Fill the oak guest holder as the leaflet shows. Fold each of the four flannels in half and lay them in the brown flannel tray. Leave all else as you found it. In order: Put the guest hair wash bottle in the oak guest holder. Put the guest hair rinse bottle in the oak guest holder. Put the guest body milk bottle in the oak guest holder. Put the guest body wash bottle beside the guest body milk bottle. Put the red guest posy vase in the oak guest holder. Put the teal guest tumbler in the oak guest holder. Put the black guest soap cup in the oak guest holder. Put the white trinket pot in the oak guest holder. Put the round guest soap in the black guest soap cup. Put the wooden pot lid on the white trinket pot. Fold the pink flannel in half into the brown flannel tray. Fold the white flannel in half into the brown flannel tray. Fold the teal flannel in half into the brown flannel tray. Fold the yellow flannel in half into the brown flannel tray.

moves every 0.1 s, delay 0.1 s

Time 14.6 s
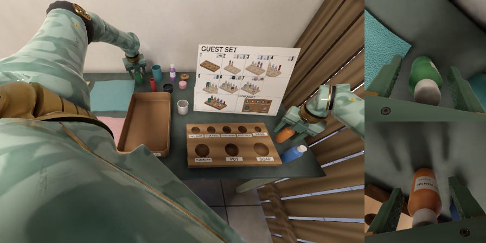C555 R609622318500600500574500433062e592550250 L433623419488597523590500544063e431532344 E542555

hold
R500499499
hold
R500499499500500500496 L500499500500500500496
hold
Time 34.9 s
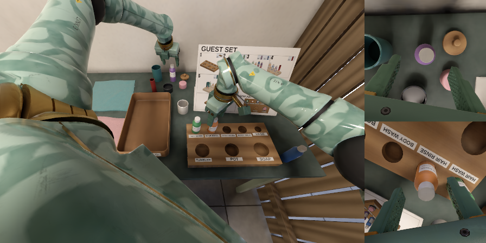C555 R532603325500600501428501430060e569545263 L484604419508594533597500475066e443521346 E542555

R506485497500494500500
R511491495500491500500
R516494493500488500500
R520495492500486500503
R523495491500483500500
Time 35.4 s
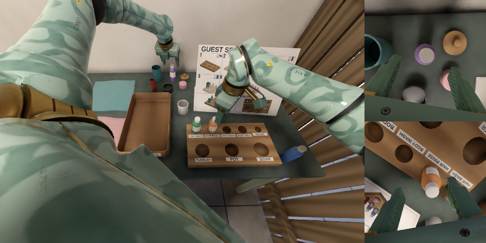C555 R538597323500600501439501420060e575541261 L484604419508594533597500475066e443521346 E542555

R525495490499481500500
R527496490499481500500
R527497489500481500500
R527497489500481500500
R526498489500481501503
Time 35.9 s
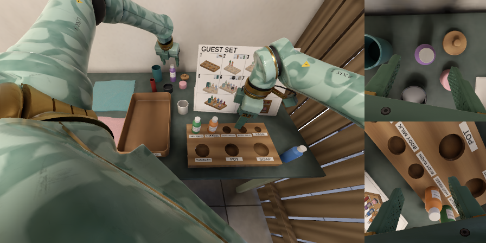C555 R550595319500600501467501406063e586537255 L484604419508594533597500475066e443521346 E542555

R527498490500481500500
R527498489500481500500
R527498489500482500500
R526500489499482500500
R525501489499482500500e514500487
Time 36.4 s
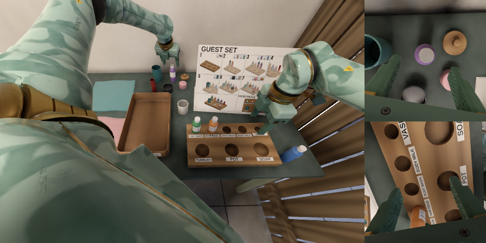C555 R565594313500600501501501400066e596534248 L484604419508594533597500475066e443521346 E542555

R525501489500482500500
R526502489500481500500
R527503489500481500500
R526504488500481500500
R526505487500481500500
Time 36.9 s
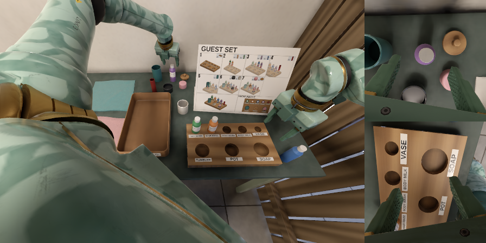C555 R578595308499600501535501406066e604533240 L484604419508594533597500475066e443521346 E542555

R526506488500481500500
R526507488500481500500
R526506488500481500500
R526506488500482500500
R524506489500483500500
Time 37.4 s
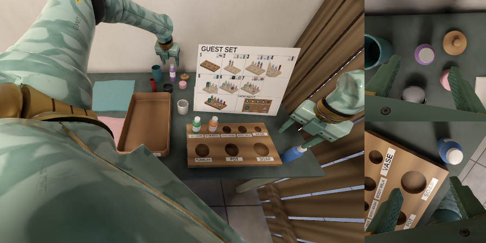C555 R594599301499600500568501426066e610533232 L484604419508594533597500475066e443521346 E542555

R521506490500484500500
R518505491500487499500
R515504493500489499500
R510503495500492500500
R506502497500495500500
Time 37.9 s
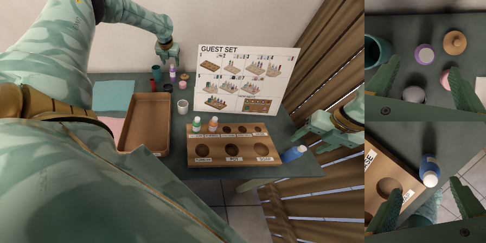C555 R604602297500600500584500446066e613533226 L484604419508594533597500475066e443521346 E542555

R503501498
hold
hold
hold
L497495496
L492490491499500499500
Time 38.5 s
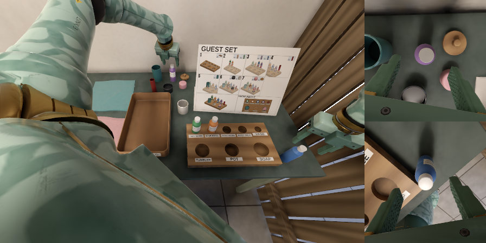C555 R605602296500600500585500448066e614533225 L484604419508594533597500475066e443521346 E542555

L487483485499499499500
L483479480
L482477477500499500500
L482478478
L485482482
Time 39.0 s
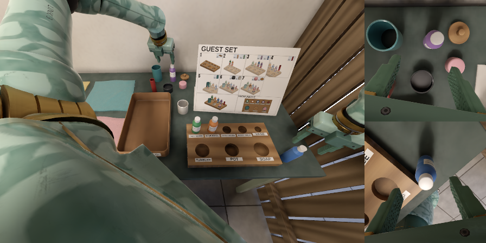C555 R605602296500600500585500448066e614533225 L477595411509594533597499476066e431514341 E542555

L489488488
L495494493
hold
hold
L499499500500499500500
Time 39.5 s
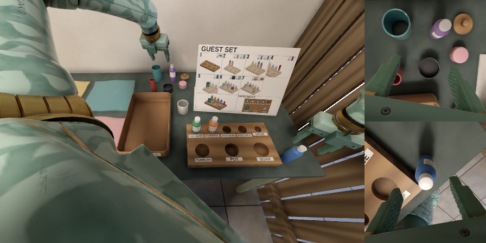C555 R605602296500600500585500448066e614533225 L473590406509594533597499477066e423511337 E542555

L499499500
hold
hold
L499499500
L497497500
L493494500501499501500
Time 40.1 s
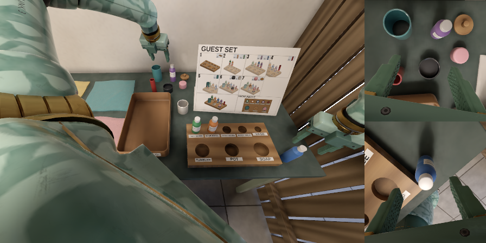C555 R605602296500600500585500448066e613533225 L472590406508594533597499477066e423511337 E542555

L489491499
L485490499501498501500
L482488499501497502500
L480487498501497502500e489493491
L477486497501496502500e487493489
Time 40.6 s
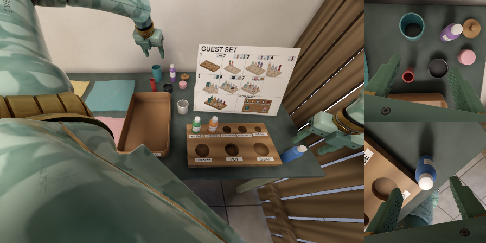C555 R605602296500600500585500448066e614533225 L465584406505594535598502481066e418511334 E542555

L475486495501496501500e484495488
L474487494501496501500
L474487492501496501500
L474490490500496502500
L475491489499496501500e482503486
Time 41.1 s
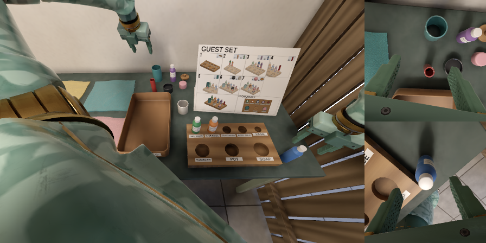C555 R605602296500600500585500448066e614533225 L452578403501593537599504488066e409509328 E542555

L477494488499496500500e481507486
L480497486499497500500e481510487
L483499485498497500500e483511488
L488500485498498499500e484513489
L492502485498499499500e486516491
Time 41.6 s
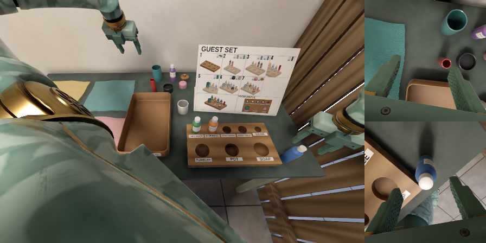C555 R605602296500600500585500448066e614533225 L441576396499594535600503494066e399512320 E542555

L496503486498500499500e488518493
L499504486498501499500e490517494
L503503487499502499500e491518495
L506503488499502499500e494518498
L508503490499503499500e496518500
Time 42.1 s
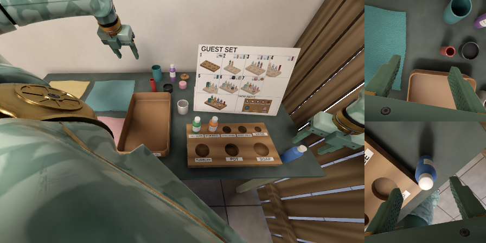C555 R605602296500600500585500448066e614533225 L441578389502594533600501492066e393521316 E542555

L509502491499503499500e497515500
L511500492500504499500e499512501
L511499493500504500500e500511502
L510498494501503500500e501511503
L509498495501503500500e501510503
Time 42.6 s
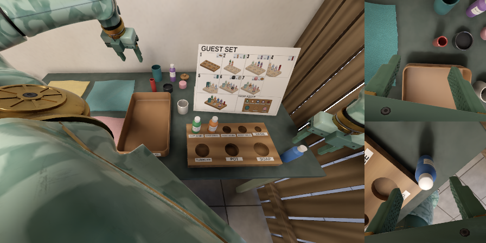C555 R605602296500600500585500448066e614533225 L446578384505595532599499486066e391528316 E542555

L508498496501503500500e501509503
L507498497501503500500
L506498497
L505498498500501500500
L503498499500501500500
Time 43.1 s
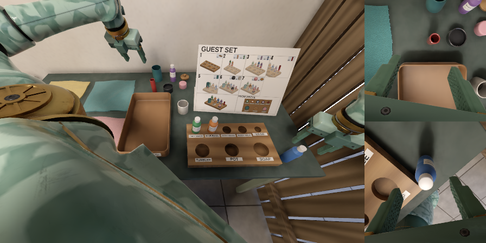C555 R605602296500600500585500448066e614534225 L449578383506594533598500481066e392532317 E542555

hold
hold
L500500500
L505504505500500499500
L516511513498501498500e512510517
L529518523497501497500
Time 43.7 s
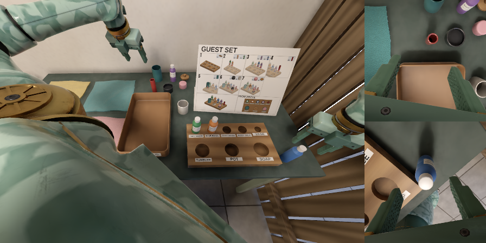C555 R605602296500600500585500448066e614534226 L450578383507594533598500481066e393533318 E542555

L539521532497502497500
L544522536e540507536
L545518536501502501500e544499534
L541510533504503502500e544494529
L532504527504502503500e537495521
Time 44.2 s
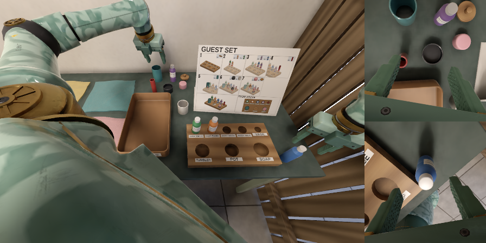C555 R605602296500600500585500448066e614533225 L471589400511595529597496478066e411537335 E542555

L520500518504501502500e525496513
L509498508
L502499502
hold
hold
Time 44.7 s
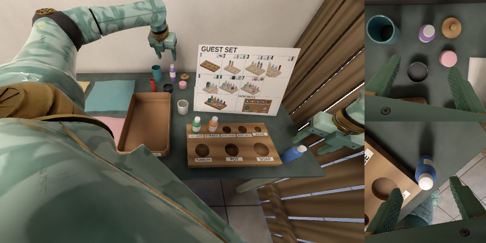C555 R605602296500600500585500448066e614533226 L480590408509594533597500476066e422535341 E542555

L501505504500500501500
L502512509
L504522516
L506528520500500500497
L506529520
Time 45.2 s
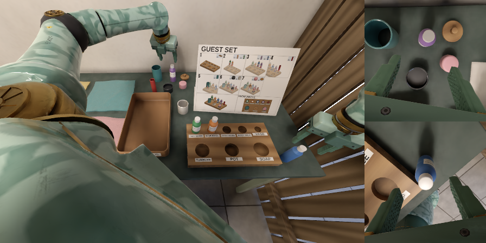C555 R605602296500600500585500448066e614533226 L481593411508594533597500476066e426537343 E542555

L505528517
L504526514
L503525511
L503525510
L502525509501500499497
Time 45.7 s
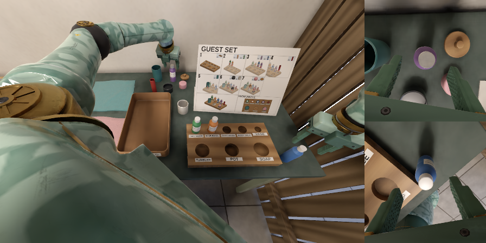C555 R605602296500600500585500448066e614533225 L483610421508594533597501476063e437543346 E542555

L502523507
L501520506
L501514504
L501509503
L500504501
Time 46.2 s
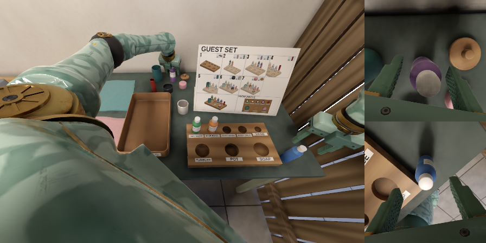C555 R605602296500600500585500448066e614533225 L484621424508594533597500476060e444550346 E542555

hold
hold
hold
L500499500500500500496
hold
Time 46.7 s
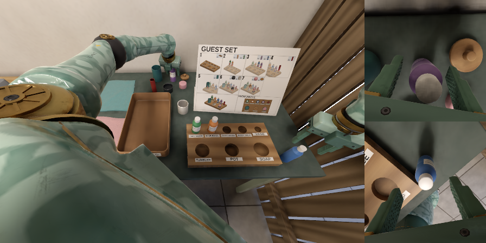C555 R605602296500600500585500448066e613533225 L484623425508594533597500476060e445550346 E542555

L500499499500501500496
hold
L500500500500500500496
L500500500
L500499499500500500496
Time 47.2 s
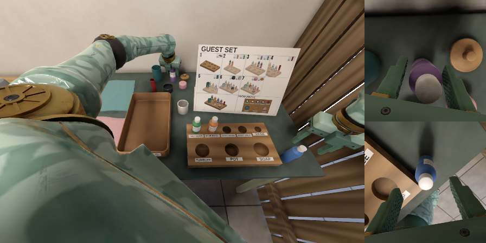C555 R605602296500600500585500448066e614533225 L484623425509594533597500475048e445550346 E542555

hold
L500499500500500500496
hold
L500500500500500500496
hold
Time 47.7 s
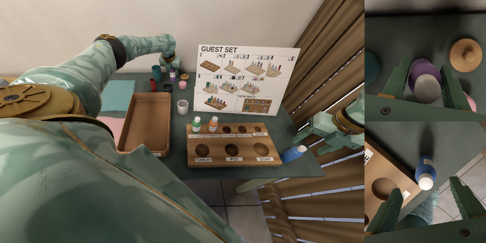C555 R605602296500600500585500448066e613533225 L484623425508594533597500475036e445550346 E542555

L500499499500500500496
L500499499
L500499499500500500496
hold
L499499500500500500496
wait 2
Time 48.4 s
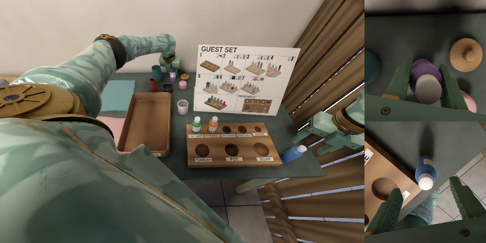C555 R605602296500600500585500448066e614533225 L484623425508594533597500475035e445551346 E542555

L500499499
hold
hold
L500490499
L500480497e491486501
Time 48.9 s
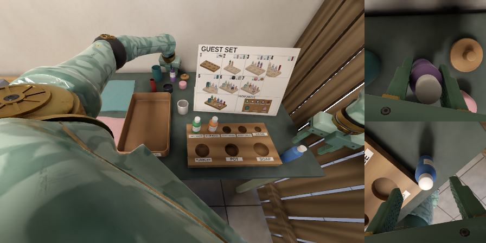C555 R605602296500600500585500448066e614533225 L484623425508594533597500475034e445550346 E542555

L499469495
L498462493500499500500
L498461491
L498465488
L498469479
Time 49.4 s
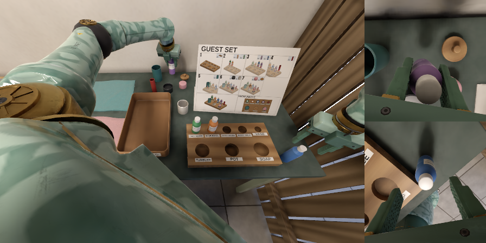C555 R605602296500600500585500448066e614533225 L484606422508594534597500476034e438542346 E542555

L497471469500501500500
L496473460
L496476454
L498482453499501500500
L499486453
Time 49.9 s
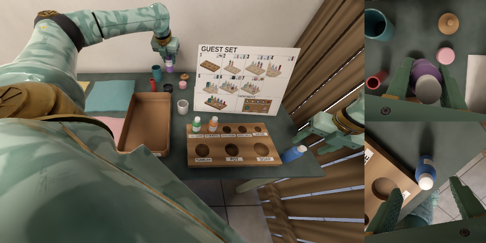C555 R605602296500600500585500448066e614533225 L483592403509594534597500475034e422536341 E542555

L501489453499501500500
L502492452
L504493450499501500500
L506493449
L507494449499501500500
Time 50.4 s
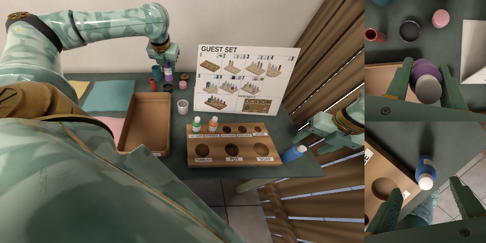C555 R605602296500600500585500448066e614533225 L484587378509594534596500473034e411535336 E542555

L508495450
L509496452500501500500
L511497456500502500500
L512498462e510494507
L513499468e515492509
